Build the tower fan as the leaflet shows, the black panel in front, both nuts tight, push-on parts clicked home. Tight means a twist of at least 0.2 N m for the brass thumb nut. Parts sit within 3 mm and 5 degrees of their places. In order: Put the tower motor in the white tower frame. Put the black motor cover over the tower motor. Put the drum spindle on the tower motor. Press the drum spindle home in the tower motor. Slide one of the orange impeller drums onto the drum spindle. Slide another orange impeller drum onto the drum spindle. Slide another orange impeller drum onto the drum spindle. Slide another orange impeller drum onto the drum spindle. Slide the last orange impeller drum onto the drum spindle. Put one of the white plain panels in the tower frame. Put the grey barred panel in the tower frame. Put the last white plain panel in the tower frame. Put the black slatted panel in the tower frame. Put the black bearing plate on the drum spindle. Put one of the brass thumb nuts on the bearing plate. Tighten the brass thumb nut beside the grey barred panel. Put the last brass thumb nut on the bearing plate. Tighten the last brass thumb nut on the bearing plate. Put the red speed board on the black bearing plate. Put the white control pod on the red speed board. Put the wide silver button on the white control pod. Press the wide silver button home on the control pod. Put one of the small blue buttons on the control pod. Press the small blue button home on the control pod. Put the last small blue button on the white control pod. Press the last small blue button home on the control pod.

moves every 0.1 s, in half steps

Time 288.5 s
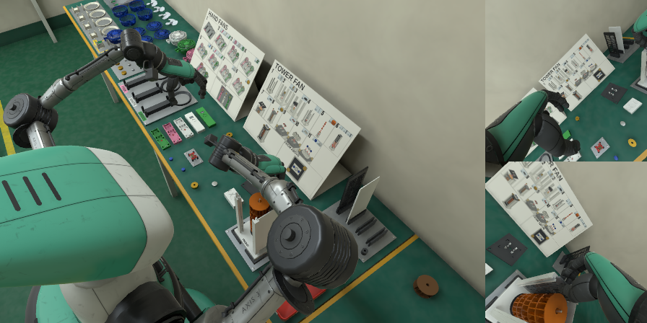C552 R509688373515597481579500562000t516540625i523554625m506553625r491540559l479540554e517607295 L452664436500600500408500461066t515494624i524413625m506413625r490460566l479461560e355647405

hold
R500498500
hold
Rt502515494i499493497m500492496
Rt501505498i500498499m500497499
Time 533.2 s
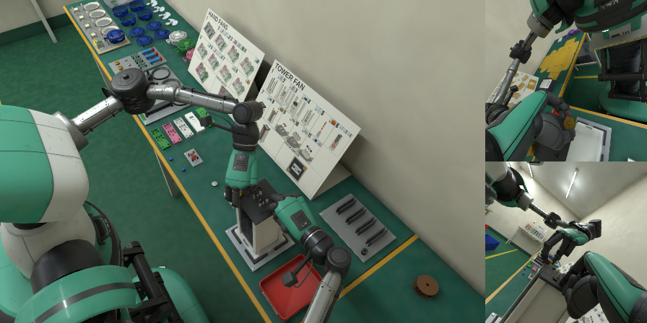C552 R508686355461570559462429559000t521544580i517546624m506543575r490540566l478539559e492663246 L487684366499600502510499599025t514473624i524437625m507431625r490457556l478459551e419642423

Ri503489495 L499498494498394499500t500501499i500499500m500501500
L500498496498396499500
L504500498497400498500e444436524
L506500499497406498500t500498500m500501500e457414501
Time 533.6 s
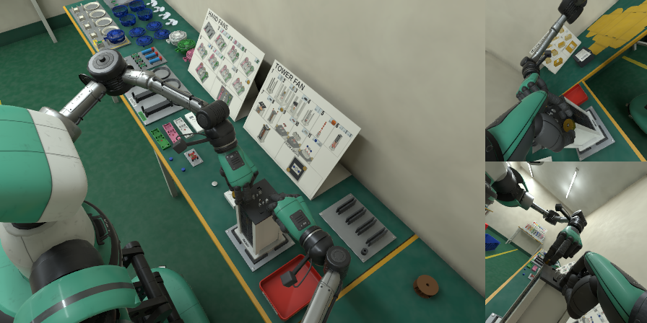C552 R508686355461570559462429559000t521544580i518545624m506543575r490540566l478539559e492663246 L486684365499600500438499578027t513475624i524436625m507432625r490457556l478459551e405633432

L506500502498412499500
L507500504500414500500t501497500
L508498505500414500500
L508498503500412500500e513430447
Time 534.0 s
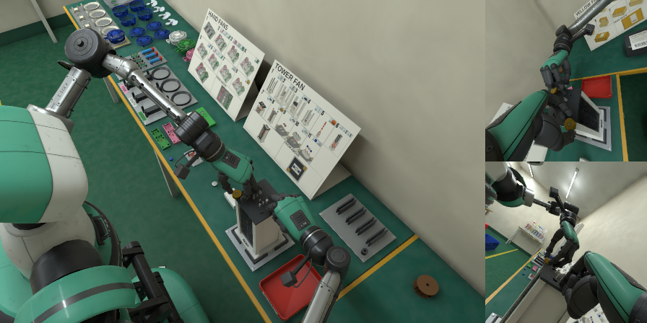C552 R508686355461570559461429559000t521544580i518545624m506543575r490540566l478539559e492663246 L487684366499600499403500525025t513474624i524436625m507432625r490457556l478459551e401616426

L506500502501404498500e525436435
L503500499501396498500
L499502497500394500500t501497500e550462415
R503512499 L499502497502392501500
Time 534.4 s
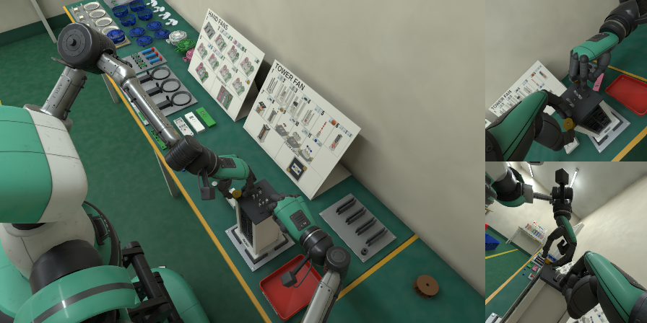C552 R508686355461570559461429559000t521544580i518545623m506543575r490540566l478539559e492663246 L487684366500600498411499454024t514473624i524436625m507432625r490457556l478459551e408605412

L499502497502392501500t501500500i500497500r500501502l500501501e558486406
L499502497502398501500t500502500l501502502
L503504499502414501500t500502500l501502502e552524445
L503504502502436501500r500501502l500500502e546540477
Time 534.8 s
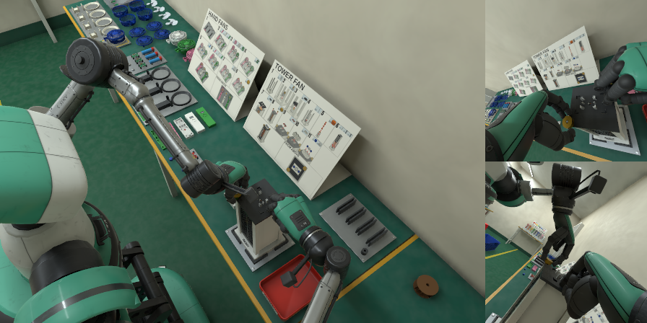C552 R508686355461570559461429559000t521544580i518545624m506543575r490540566l478539559e492663246 L487684365502600499465499406026t514473624i524433625m507432625r490458558l479461553e419605397

L502504504501466503500l500500501
L500502500r500500502l500500501
Lr500500502l501500502
L503500499502500501500t501501500i500499500
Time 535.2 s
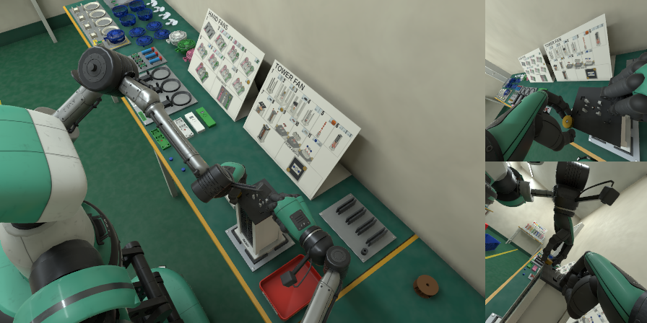C552 R508686355461570559462429559000t521544580i518545624m506543575r490540566l478539559e492663246 L487685366501600499479499402026t514474624i524433625m507432625r490458560l478461554e423609396

Lr500500502
Lr500501502l500500501
L502500501500502500500t500497500i500504500m500504500r500501505l500501504
L502498501500508500500m500505500
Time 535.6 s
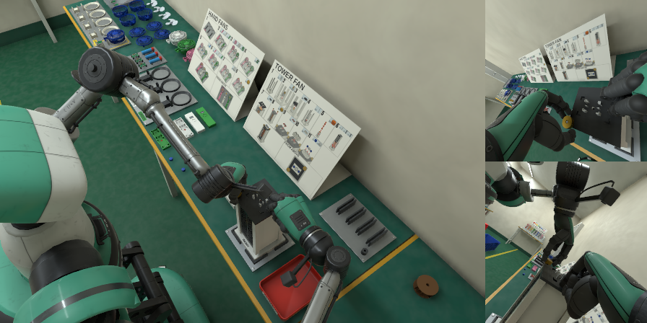C552 R508686355461570559462429559000t521544580i518545624m506543575r490540566l478539559e492663246 L487685366501600500479500402026t515474624i524433625m507433625r490459563l479461557e423609396

L502498501502516501500t500497501i500505500m499500500l500500503
L500498500502530501500t500497501i500505500m500499500
L501498498500546500500t500496500i500505500
L500498500500568500500t500494500i500503500
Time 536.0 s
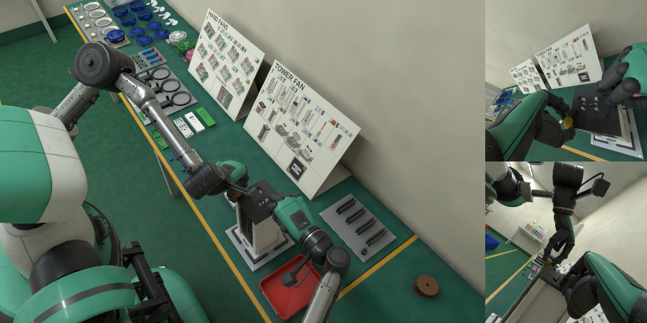C552 R508686355461570559462429559000t521544580i518545624m506543575r490540566l478539559e492663246 L487684366500600500458500409020t515470625i524438626m507433626r490459566l479461560e420608400

L502498501502586501500t500497499i499502499m500502499
L501498503502592501500t500492497i499504498m499504498r500500498l500500498e449504572
L502498504500592500500t500487496i498507498m499506498r500500497l501500497
L504498505500592500500t499485495i499507498m500506498e448526573
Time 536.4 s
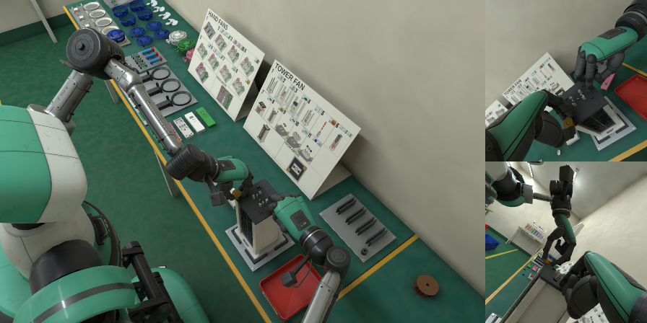C552 R508686355461570559462429559000t521544580i517546624m506543575r490540566l478539559e492663246 L487684366500600500411500454017t517469624i524439625m506436624r490459564l479461558e410609415

L507496507500594500500r500500497l501499497
L509496508500594500500m500504499r500500497e459542559
L510496507500592500500l500500498e469548552
L508498505500590500500t497485495m500503499r499500497l500500498e485558542
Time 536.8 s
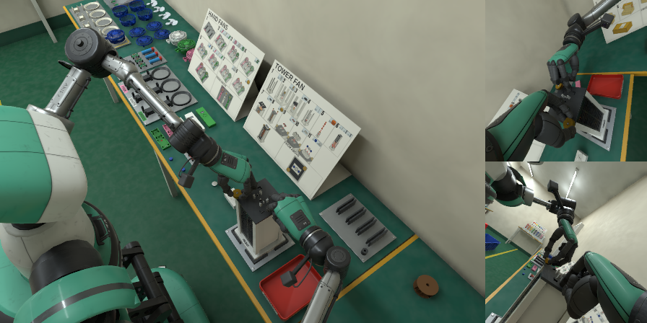C552 R508686355461570560462429559000t521544580i517546624m506543575r490540566l478539559e492663246 L487684366499600501402499522016t517469624i524441625m506437624r491459561l479460555e402618427

L506498502498590499500l500500498e502584537
L504498500498590499500
L503500502497592501500t496485496r500499498l500499498
L504500500499594502500
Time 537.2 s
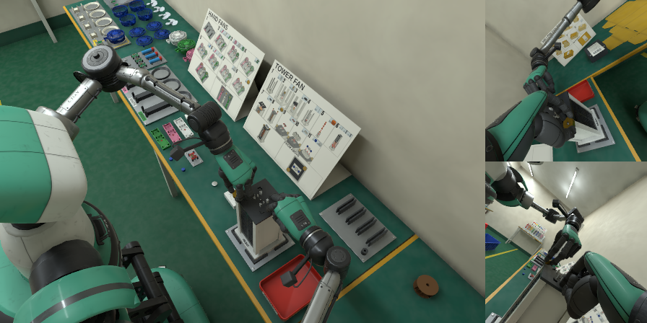C552 R508686355461570560461429559000t521544580i518545623m506543575r490540566l478539559e492663246 L486684366500600501437499578016t517469624i524440625m506436625r490459558l479460553e404634432

L504502500499590502500
Ri502490495 L505504503497576501500t496486495r500499498l500499499
L506504506497558501500e539520473
L507504504499534502500
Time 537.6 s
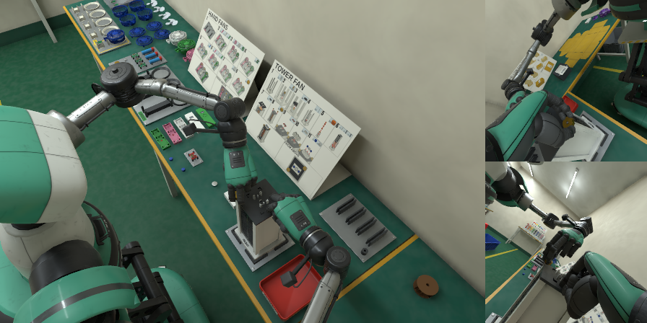C552 R508686355461570559461429559000t521544580i518544623m506543575r490540566l478539559e492663246 L486684366501600500489501599015t516468624i524440625m506435625r490458556l478458551e413643428

hold
Lt496488496m500506498r500499500
hold
L506504502502498501500t497492498i499505499m500504499
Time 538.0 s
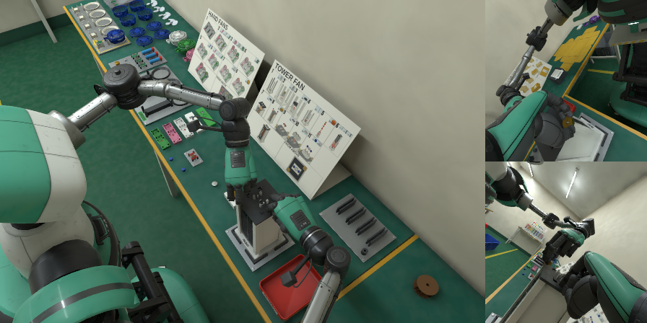C552 R508686355461570560462429559000t521544580i518544623m506543575r490540566l478539559e492663246 L486684366500600499494501600015t516467624i524439625m507435625r490457556l478458551e414643427

L506504499502492501500t499498500i500501500m500501500
L507504497502484501500t500501500i500499500m500499500r500501500
L507504497501466503500i500498500m500498500
L505502496501446503500t500501499i500498500m500497500
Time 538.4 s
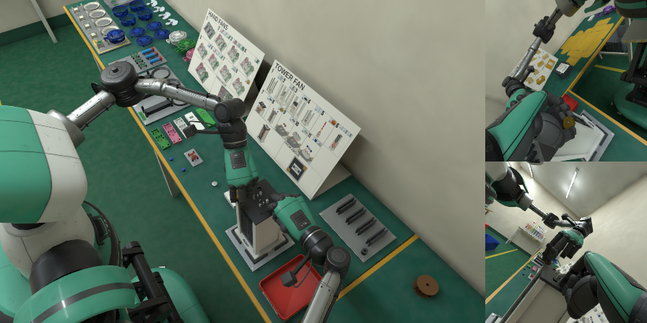C552 R508686355461570559462429559000t521544580i518545623m506543575r490540566l478539559e492663246 L487684366499600501475499597020t517471625i525437626m507434625r490458556l478458551e412642428

L503500495500424500500t499501499i500498499m500497500e454462527
L502498497500408500500t499502500i500497500m500497500
L504496498498406499500m500499500e459422505
L507498500498410499500t501500500m500501500
